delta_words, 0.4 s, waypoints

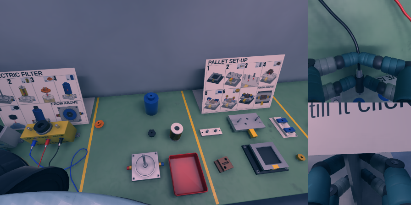R 732 355 -230, 98 2 -21, -19 52 -83, 0, tips 19 -9 130, 19 4 131, -19 7 131, -19 -5 131. L -704 626 170, -28 95 -11, -95 -29 -7, 0, tips 19 4 110, 19 -7 110, -19 -12 107, -19 12 107. Base. Camera 664, 0 79 62, 100 0 0

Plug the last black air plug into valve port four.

R left 1 up 1 near 1 tipright 1t501524486i499474483m500467477r499529479 L right 2 away 4 tipaway 0t500494495i500510493m500505496r500495497 B500500500
